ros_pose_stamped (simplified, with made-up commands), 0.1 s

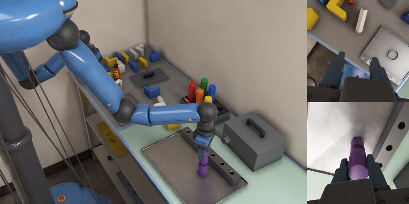R 276 -688 128, 0 -2 -100, 100 8 0, 35. L 457 26 213, 34 0 -94, 0 -100 0, 50. Base. Camera -564 -1024 1104, 65 45 -62, 55 -83 -3
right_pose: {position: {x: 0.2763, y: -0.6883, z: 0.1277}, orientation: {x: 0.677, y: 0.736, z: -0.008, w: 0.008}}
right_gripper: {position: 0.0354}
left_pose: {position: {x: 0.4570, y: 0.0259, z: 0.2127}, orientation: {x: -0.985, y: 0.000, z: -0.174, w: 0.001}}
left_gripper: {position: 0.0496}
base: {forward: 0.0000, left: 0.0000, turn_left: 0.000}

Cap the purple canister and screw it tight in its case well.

right_pose: {position: {x: 0.2757, y: -0.6878, z: 0.1154}, orientation: {x: 0.677, y: 0.736, z: -0.008, w: 0.009}}
right_gripper: {position: 0.0260}
left_pose: {position: {x: 0.4570, y: 0.0261, z: 0.2127}, orientation: {x: -0.985, y: 0.000, z: -0.174, w: 0.001}}
